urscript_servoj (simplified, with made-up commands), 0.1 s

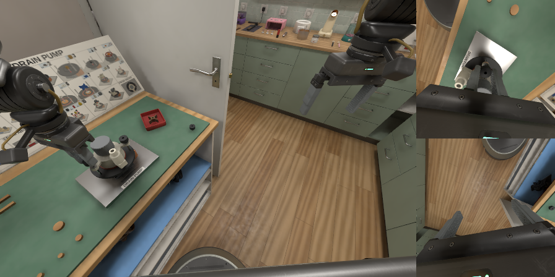R joints -29 140 53 117 -77 42 157, 425 -318 1125, 0 0 -100, 0 100 0, 110. L joints 137 46 -122 135 -71 25 155, 387 307 1010, 0 0 -100, 32 95 0, 24. Torso joints 666. Camera 129 -5 1360, 67 -4 -74, -6 -100 0
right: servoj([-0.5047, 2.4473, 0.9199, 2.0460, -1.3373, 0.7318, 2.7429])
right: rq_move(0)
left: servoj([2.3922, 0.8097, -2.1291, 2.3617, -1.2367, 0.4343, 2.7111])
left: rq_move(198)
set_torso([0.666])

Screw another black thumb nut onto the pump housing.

left: servoj([2.3807, 0.8110, -2.1304, 2.3670, -1.2333, 0.4206, 2.7154])
left: rq_move(212)
